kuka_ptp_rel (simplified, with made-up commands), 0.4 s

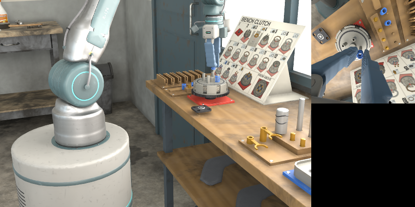R joints -7 23 95 -1 61 64, 576 66 120, 2 -1 -100, 83 55 1, 16. Torso joints 84. Base. Camera -291 -1059 437, 46 83 -31, 87 -49 -3

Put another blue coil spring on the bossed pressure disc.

PTP_REL {A1 -0.03, A2 0.69, A3 -0.15, A4 0.22, A5 0.21, A6 -0.09}
GRIP(0.2)
